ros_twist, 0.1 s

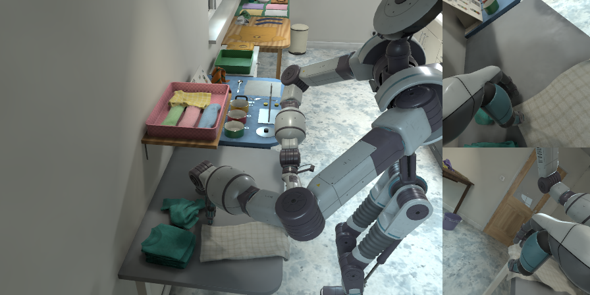R 345 125 802, -1 51 -86, -4 86 51, 45, tips 21 25 153, 30 91 154, 6 91 155. L 680 182 802, -5 32 -95, -14 94 32, 45, tips 21 -26 153, 30 -91 155, 6 -90 154. Base. Camera 456 1285 1892, 13 -82 -56, -99 -15 -1

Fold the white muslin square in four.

right_twist: {linear: {x: -0.018, y: -0.017, z: 0.030}, angular: {x: 0.00, y: 0.00, z: 0.00}}
right_gripper: {position: 0.045}
right_thumb: {thumb_x: 0.000, thumb_y: 0.000, thumb_z: 0.000}
right_index: {index_x: 0.000, index_y: 0.000, index_z: 0.000}
right_middle: {middle_x: 0.000, middle_y: 0.000, middle_z: 0.000}
left_twist: {linear: {x: -0.023, y: -0.005, z: 0.037}, angular: {x: -0.14, y: -0.02, z: -0.01}}
left_gripper: {position: 0.045}
left_thumb: {thumb_x: 0.000, thumb_y: 0.000, thumb_z: 0.000}
left_index: {index_x: 0.000, index_y: 0.000, index_z: 0.000}
left_middle: {middle_x: 0.000, middle_y: 0.000, middle_z: 0.000}
cmd_vel: {linear: {x: 0.000, y: 0.000}, angular: {z: 0.00}}
